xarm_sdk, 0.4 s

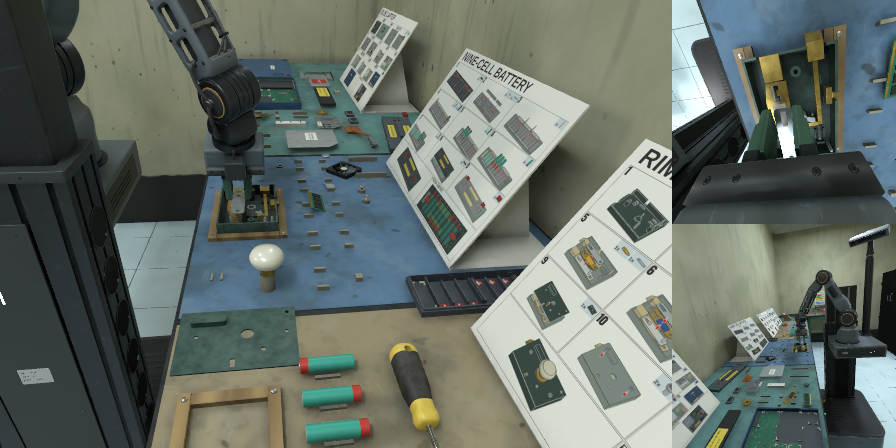R -24 -321 857, 26 1 -97, 0 -100 -1, 21. Base. Camera -770 -372 1225, 85 -15 -51, -15 -99 4
arm.set_servo_cartesian([-23.6, -320.9, 856.9, -179.6, -15.0, 0.0])
arm.set_gripper_position(192)
base.move(0.0, 0.0, 0.0)

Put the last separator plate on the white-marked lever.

arm.set_servo_cartesian([-11.0, -318.0, 855.7, -179.6, -15.0, 0.5])
arm.set_gripper_position(105)
base.move(0.2, 0.0, 0.0)
